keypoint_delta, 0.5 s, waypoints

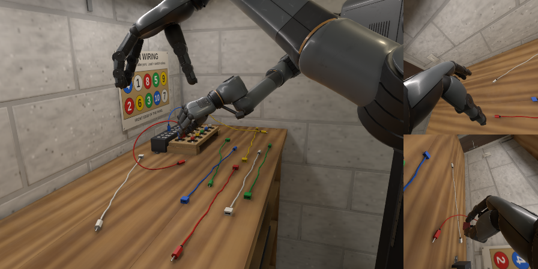R -66 244 923, -55 79 27, -68 -24 -69, 4, tips 16 32 123, 25 60 125, 6 45 63, -14 43 56. L -78 37 515, 0 100 0, 100 0 4, 96, tips 17 13 122, 29 -106 123, 6 -107 125, -18 -107 121. Base. Camera 1226, -1 27 96, 100 2 0

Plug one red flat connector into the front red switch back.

R539511599461470502472473504t503520493i498481492m500500501r500499500 L500499500 B500500500
